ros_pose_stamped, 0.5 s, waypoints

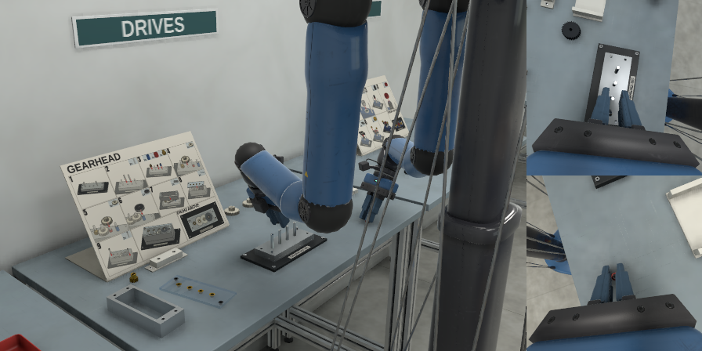R 309 -331 20, 9 49 -86, 98 -18 0, 12. L 388 -19 95, 1 -49 -87, -100 0 -1, 20. Base. Camera -438 994 677, 62 -71 -33, -76 -65 -1
right_pose: {position: {x: 0.3092, y: -0.3311, z: 0.0197}, orientation: {x: -0.741, y: -0.619, z: -0.200, w: 0.166}}
right_gripper: {position: 0.0121}
left_pose: {position: {x: 0.3880, y: -0.0189, z: 0.0947}, orientation: {x: 0.684, y: -0.685, z: 0.180, w: 0.175}}
left_gripper: {position: 0.0196}
base: {forward: 0.0000, left: 0.0000, turn_left: 0.000}

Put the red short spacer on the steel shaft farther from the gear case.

right_pose: {position: {x: 0.3092, y: -0.3311, z: 0.0198}, orientation: {x: -0.746, y: -0.614, z: -0.199, w: 0.162}}
right_gripper: {position: 0.0063}
left_pose: {position: {x: 0.3880, y: -0.0189, z: 0.1085}, orientation: {x: 0.685, y: -0.684, z: 0.176, w: 0.177}}
base: {forward: -0.0002, left: -0.0001, turn_left: 0.000}
